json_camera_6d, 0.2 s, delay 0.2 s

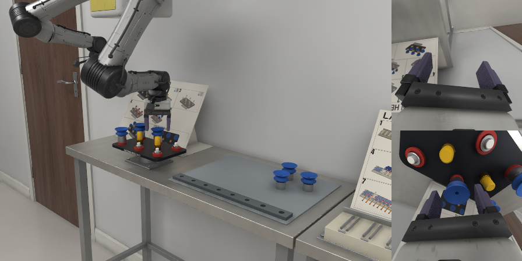R -142 -14 1448, -1 97 26, -100 0 -4, 68. L -439 -212 1751, -1 97 26, -50 -23 83, 94. Base. Camera 489, 1 -97 -26
{"right": {"position": [-0.142, -0.014, 1.448], "rotation": [0.034, 0.262, -0.965, -0.999, -0.004, -0.036], "gripper": 0.068}, "left": {"position": [-0.439, -0.212, 1.751], "rotation": [-0.864, 0.123, -0.489, -0.504, -0.230, 0.832], "gripper": 0.094}, "base": [0.000, 0.000, 0.000]}

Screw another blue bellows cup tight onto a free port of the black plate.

{"right": {"position": [-0.092, -0.042, 1.418], "rotation": [0.291, 0.256, -0.922, -0.957, 0.065, -0.284], "gripper": 0.068}, "left": {"position": [-0.439, -0.212, 1.751], "rotation": [-0.864, 0.123, -0.489, -0.504, -0.231, 0.832], "gripper": 0.094}, "base": [0.000, 0.000, 0.000]}
